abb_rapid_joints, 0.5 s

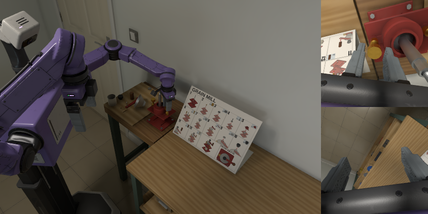R joints 169 39 56 86 39 -164 116, 354 -233 601, 0 0 -100, 0 100 0, 94. L joints 103 53 67 85 71 94 -152, 564 325 160, 0 0 -100, -45 90 0, 35. Torso joints 843. Base. Camera 606 -742 1085, -6 75 -66, 100 7 -1
T_ROB_R: MoveAbsJ [169.0,39.4,56.4,85.5,39.2,-163.7,116.1], vmax, fine, tool0;
T_ROB_R: g_MoveTo 94.0;
T_ROB_L: MoveAbsJ [103.3,52.8,66.7,84.7,71.3,93.8,-152.4], vmax, fine, tool0;
T_ROB_L: g_MoveTo 34.7;
Set_torso [843.0];
Set_base [0.0,0.0,0.0];

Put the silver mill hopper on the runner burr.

T_ROB_R: MoveAbsJ [169.1,39.5,56.4,85.6,39.2,-163.7,116.1], vmax, fine, tool0;
T_ROB_L: MoveAbsJ [107.2,53.3,68.2,85.2,69.8,100.3,-116.9], vmax, fine, tool0;
